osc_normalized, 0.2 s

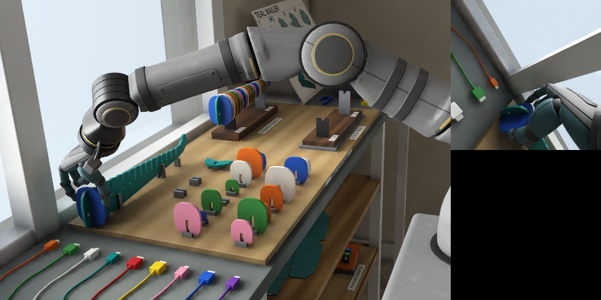R 667 143 65, 0 -25 -97, 100 -1 0, 35, tips 13 7 104, 13 72 105, 6 38 53. Base. Camera 52 847 457, 42 -84 -34, -90 -43 -6

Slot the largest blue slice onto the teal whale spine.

[0.002, 0.030, -0.030, 0.000, 0.000, 0.000, 0.50, 0.000, 0.000, 0.000, 0.000, 0.000, 0.000, 0.000, 0.000, 0.000, 0.000, 0.000, 0.000]
